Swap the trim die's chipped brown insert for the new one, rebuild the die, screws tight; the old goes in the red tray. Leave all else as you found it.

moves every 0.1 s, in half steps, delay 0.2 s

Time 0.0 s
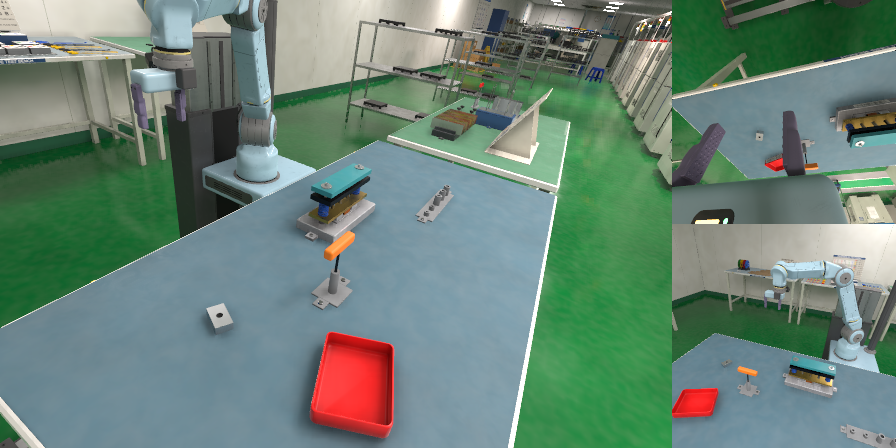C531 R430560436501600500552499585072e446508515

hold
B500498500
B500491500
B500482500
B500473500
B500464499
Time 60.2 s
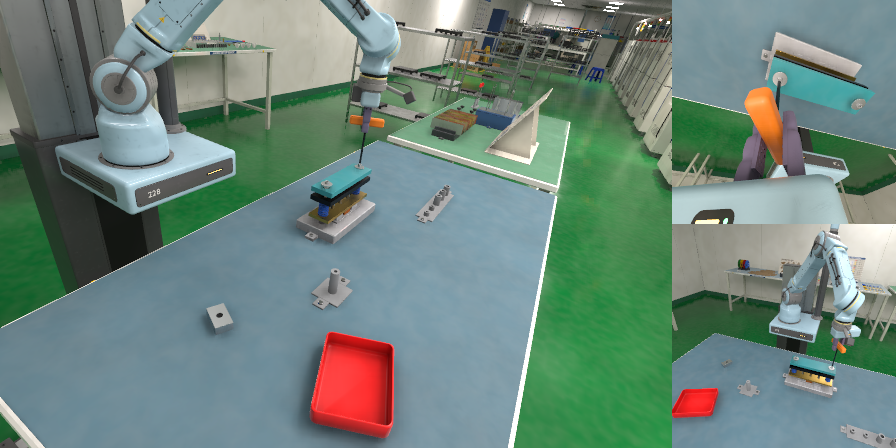C531 R528564472501600502497502400017e455476479

R500508500
hold
hold
R502504500500452500500
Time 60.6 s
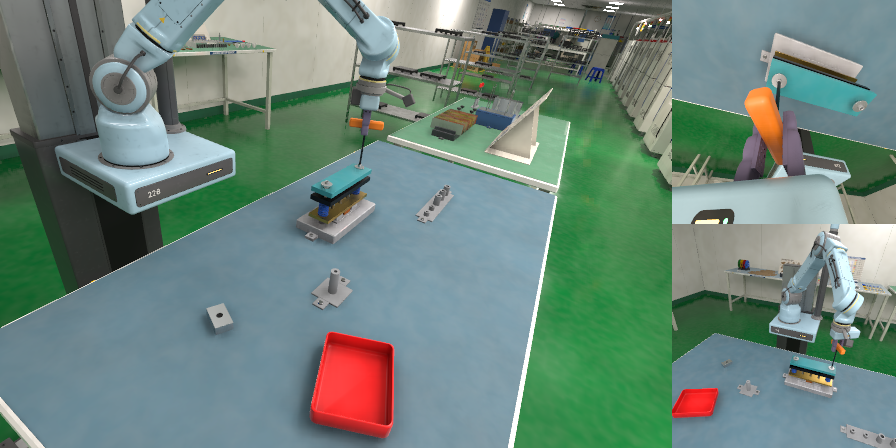C531 R528566472501600502497502400017e456476479

R506504499500406500500
R508504501500388502500
R508504501498384502500
R506504503498384502500
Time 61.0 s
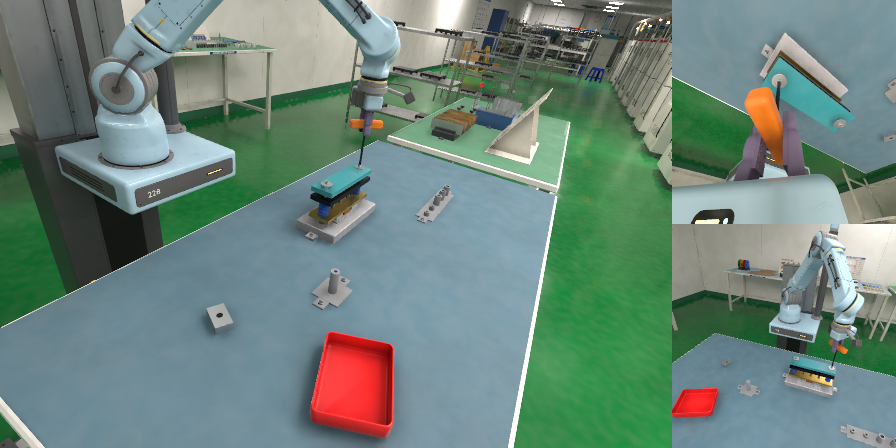C531 R529566472501600502539502408017e456476476

R504504504500386502500
R505504506498384504500
R503504506498386504500e510510467
R501504506498382502500
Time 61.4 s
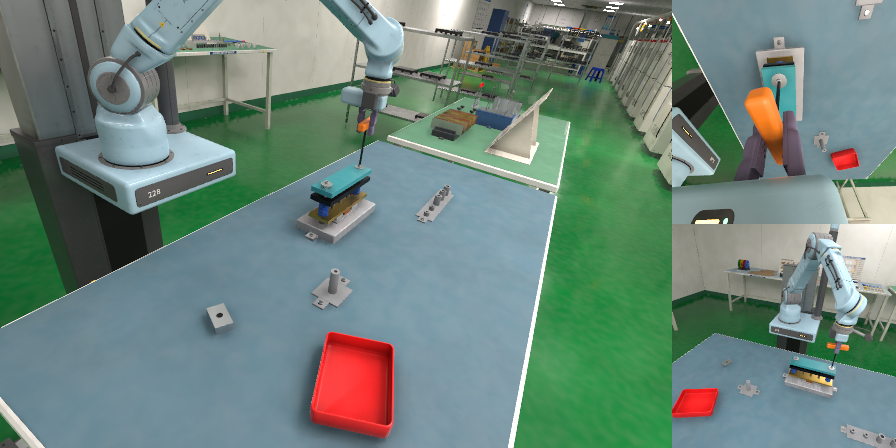C531 R530566472500600502595501469017e458477470

R499504506500380502500
R497504506498380502500
R497506506496378502500
R494506505498382502500
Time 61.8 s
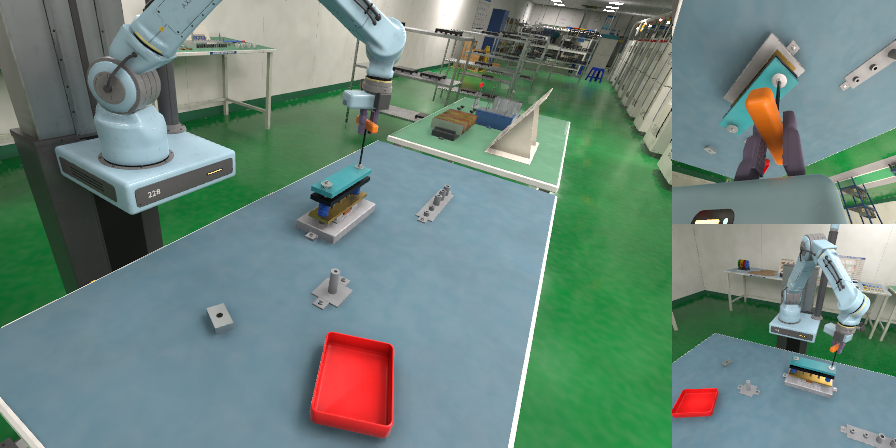C531 R531565474499600500585501553017e459478463

R494506503498384502500
R492506501498384500500
R492506499498384500500e498504466
R492506497498384500500e500506464
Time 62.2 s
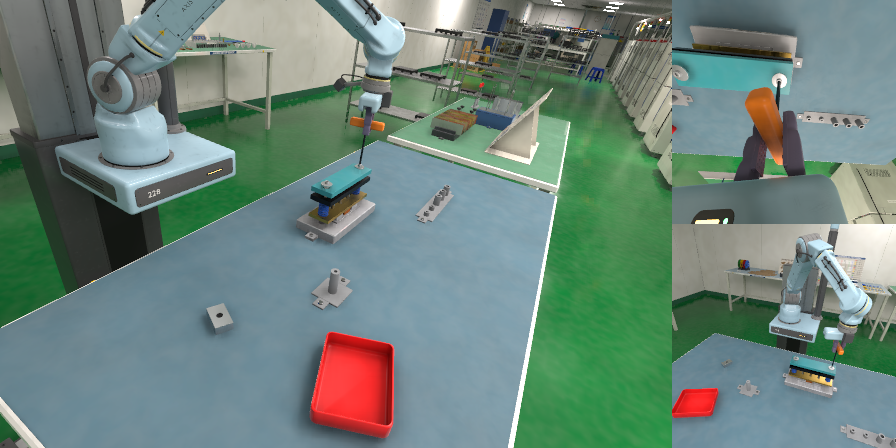C531 R530565476499600499515501599017e460479458

R493506495498386500500e498506466
R493506495498386498500
R495506492498386498500
R497506492498390500500
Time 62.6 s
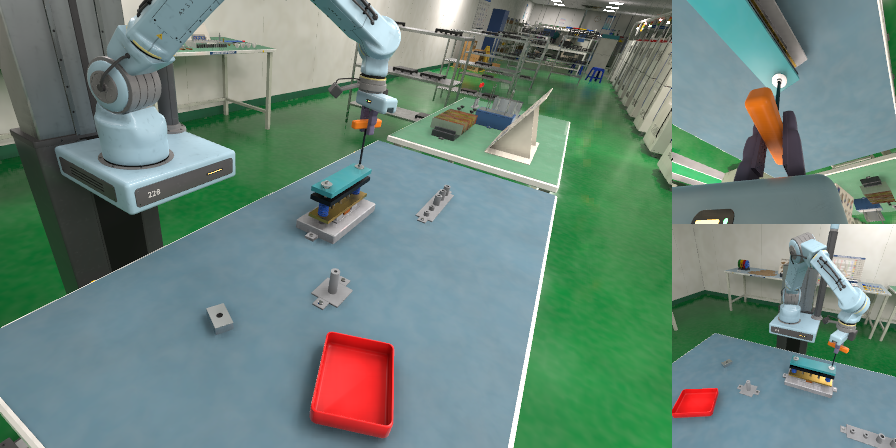C531 R528565476500600499435501576017e459480451

R499506492498394498500
R499506492500394498500
R501506490500394498500
R503506492500392498500e506518461
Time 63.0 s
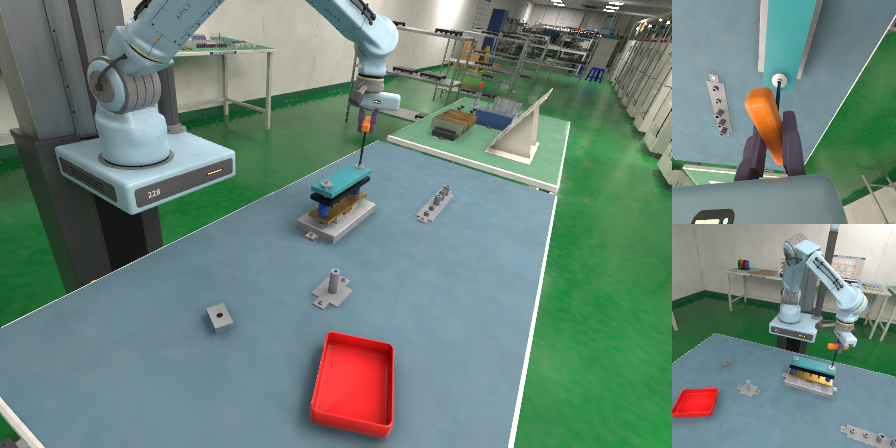C531 R526565475501600499400501506017e459481445

R503502494500418498500
R504492496502460498500
R502488500502510498500
R502488504500562498500
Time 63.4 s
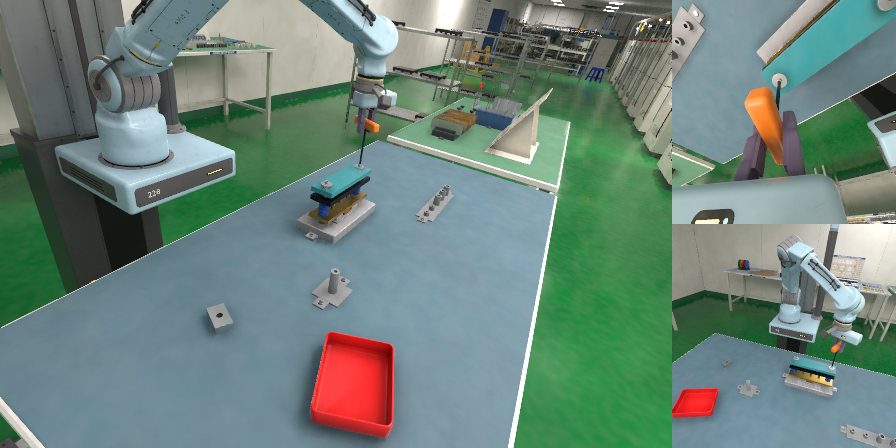C531 R526565473501600500417501444017e459484438

R503496508500592498500
R503500508500600500500
R503500506500604500500
R503498506500604500500
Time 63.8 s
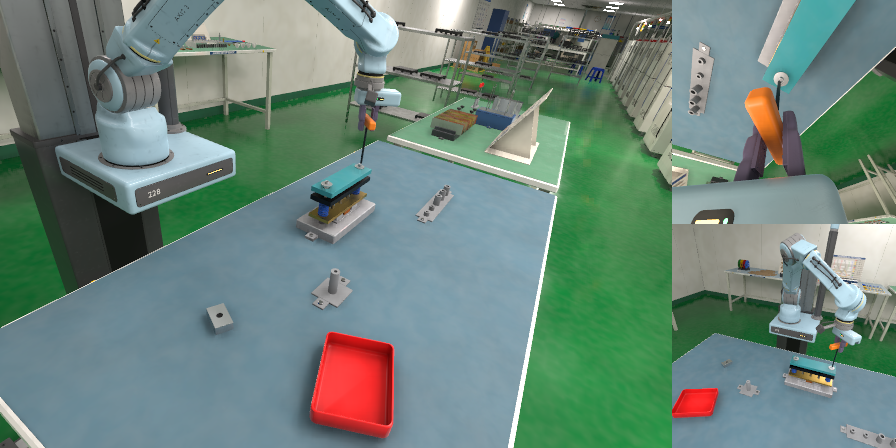C531 R527564474502600500401502489017e458481441

R505498506500606500500e501494528
R506500503500610500500
R506500501500612500500
R506500501500612500500
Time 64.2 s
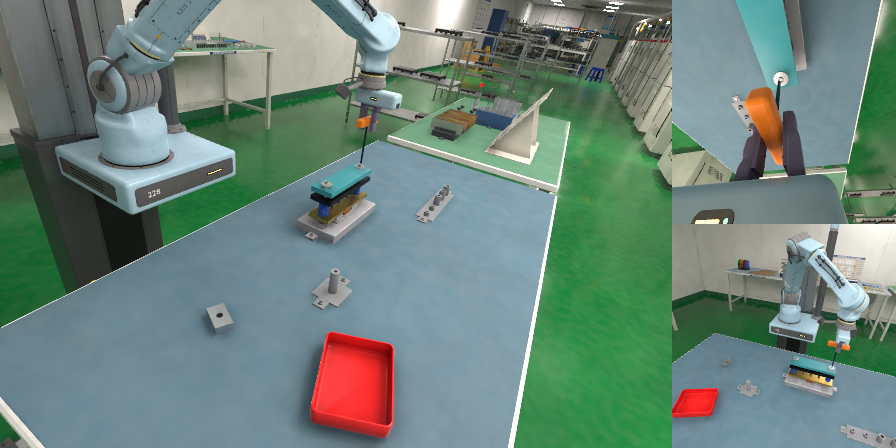C531 R528564475501600499423502563017e458479448

R508500501500614500500
R508500499500612500500
R508500497500614500500
R506500495500612500500e502500520
